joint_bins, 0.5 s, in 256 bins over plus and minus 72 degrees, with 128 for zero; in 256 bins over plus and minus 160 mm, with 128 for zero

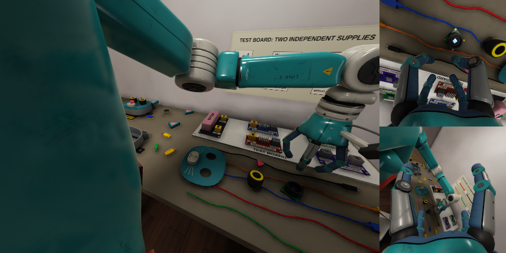R joints 37 57 -3 139 117 -53 83, 289 -111 453, 1 98 -18, 99 -4 -11, 126, tips 0 -73 123, 72 0 123, 0 72 123, -72 0 123. L joints 56 25 -52 80 -121 96 -116, 488 125 68, -2 -1 -100, -99 -16 2, 46, tips 0 30 123, 29 0 123, 0 -29 123, -30 0 123. Torso joints 542. Base. Head 59 31. Camera 123 77 309, 44 73 -52, 86 -52 0

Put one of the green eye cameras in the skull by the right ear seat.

128 128 128 128 128 128 128 255 128 128 128 128 128 128 128 128 128 128 128 128 125 128 129 141 127 134 135 92 128 128 128 128 128 128 128 128 128 128 128 128 127 128 128 128 128 128
